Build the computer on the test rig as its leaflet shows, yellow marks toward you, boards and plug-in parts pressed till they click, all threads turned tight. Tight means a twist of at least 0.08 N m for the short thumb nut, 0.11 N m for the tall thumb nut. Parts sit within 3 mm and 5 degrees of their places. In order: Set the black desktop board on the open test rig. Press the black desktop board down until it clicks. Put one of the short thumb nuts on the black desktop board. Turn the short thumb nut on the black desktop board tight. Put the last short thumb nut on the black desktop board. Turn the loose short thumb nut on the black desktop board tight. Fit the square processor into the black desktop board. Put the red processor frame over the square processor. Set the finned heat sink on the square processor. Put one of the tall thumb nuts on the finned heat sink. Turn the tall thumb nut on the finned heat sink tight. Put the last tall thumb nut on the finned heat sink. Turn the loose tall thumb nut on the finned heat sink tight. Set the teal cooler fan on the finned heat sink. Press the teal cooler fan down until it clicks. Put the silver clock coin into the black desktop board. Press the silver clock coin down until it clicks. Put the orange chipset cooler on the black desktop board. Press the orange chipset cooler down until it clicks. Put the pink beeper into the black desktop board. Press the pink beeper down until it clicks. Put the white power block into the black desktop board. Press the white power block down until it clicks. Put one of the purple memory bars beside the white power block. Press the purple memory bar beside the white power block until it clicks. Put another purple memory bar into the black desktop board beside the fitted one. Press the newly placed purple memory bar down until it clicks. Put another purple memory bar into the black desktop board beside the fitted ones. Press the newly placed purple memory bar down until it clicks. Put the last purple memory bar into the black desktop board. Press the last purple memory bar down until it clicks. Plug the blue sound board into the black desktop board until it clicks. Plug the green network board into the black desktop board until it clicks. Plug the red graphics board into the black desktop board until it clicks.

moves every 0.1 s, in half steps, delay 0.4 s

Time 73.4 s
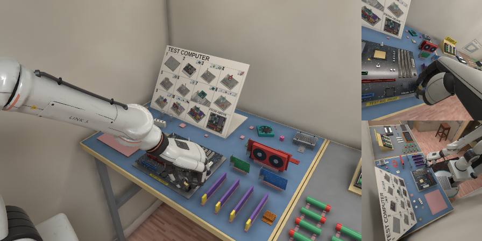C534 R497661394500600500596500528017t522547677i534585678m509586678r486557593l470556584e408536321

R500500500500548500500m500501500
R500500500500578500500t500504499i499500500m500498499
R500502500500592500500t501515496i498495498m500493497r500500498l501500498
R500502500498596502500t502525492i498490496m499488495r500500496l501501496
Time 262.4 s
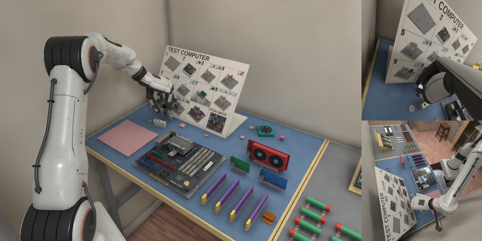C534 R470657503499600500596501529009t522551677i534581678m509583679r486558581l469559573e437558391

R514468409500486500500t501515495i498492497m499491496
R516488399500486500500t501517495m499490496
R518496398498488500500t502519494i498491497m499490495
R516498397498486500500
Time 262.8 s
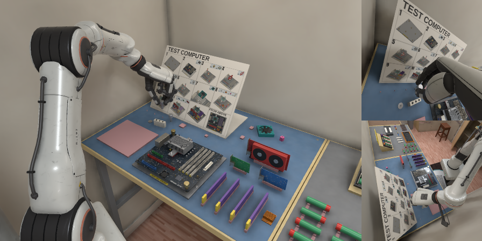C534 R472645496500600500594500534009t522551676i534581678m509583679r486560580l469560572e437552383

R516498399498486500500
R518498398498486500500t501518494m500490496
R518498398498486502500
R518500399498488502500
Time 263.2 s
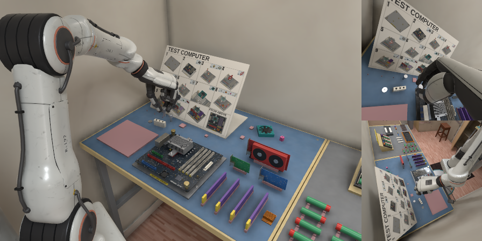C534 R476643471500600500589500546009t522551676i534581678m508582678r486561580l469560572e437539356

R518502399500490500500
R516510407498490500500
R513522423498492500500
R509530451
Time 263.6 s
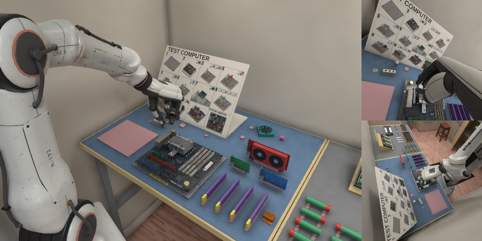C534 R480643449500600500583500555009t522551676i534581678m509582678r486561580l469560572e435536335

R505532477498498500500
R502524492
Rt500512497i499493498m500493497
hold
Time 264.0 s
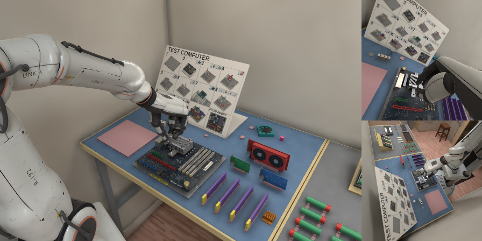C534 R483647433500600501580500560009t522551676i534581678m509582678r486561580l469560572e430536321

R500498500
Rt501514496
hold
hold
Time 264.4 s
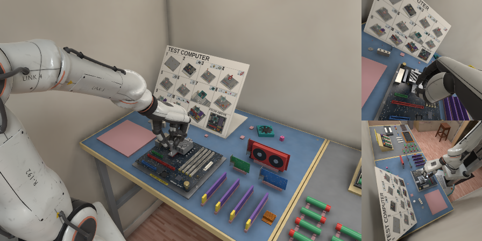C534 R484650432500600500580500560009t522551677i534580678m509582678r486561580l469560572e430536322

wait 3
R500508498500500502500
R500516500497502503500
R502518500
R500514500500500502500
R500508498
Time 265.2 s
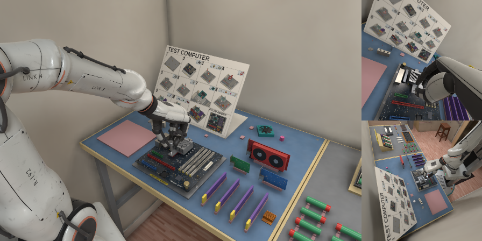C534 R484651432500600499580501560009t522551677i534580678m509582678r486561580l469560572e431536323

R500502498
Rt502517494i498493497m500492496
Rt502518494i498492497m499491496
Rt502519494m499490496
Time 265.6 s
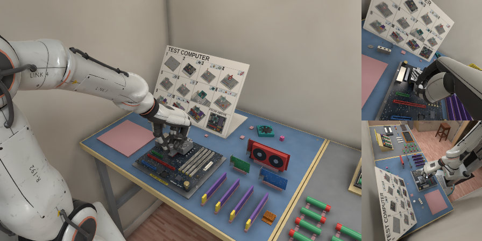C534 R484654432498600498580503560009t522551677i534580678m509582678r486561580l469560572e432536325

Rt502519494
R500502498500504500500i498491497
R500502498500510500500
R500504500500520500500
R500504500498548500500
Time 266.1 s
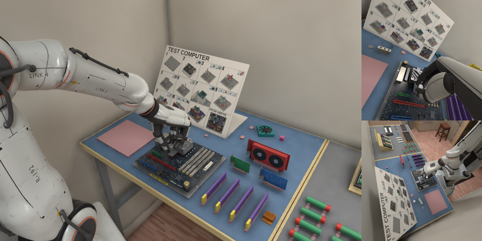C534 R483654432498600498580503560008t522551677i534580678m508582678r486561580l469560572e432536325

R500504500498576500500
R502504500498592500500
R502504500496598499500
R502504500494604499500
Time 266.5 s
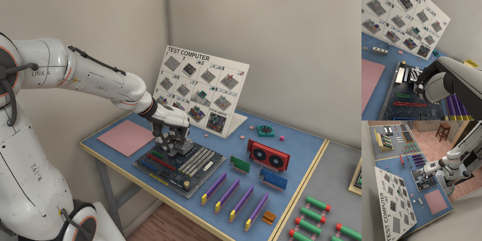C534 R483654432498600499590503544008t521551677i534580678m508582678r486561580l469560572e433536329

R502504500496606499500
R502504500496608499500
R502504498496608501500
R502506498496608501500
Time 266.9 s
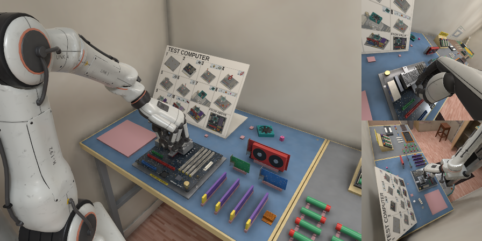C534 R484654432498600499596502473008t522551677i534580678m508582678r486561580l469560572e437537349

R503506497498606502500
R503506497498608502500
R503506497498608502500
R501506496498608502500
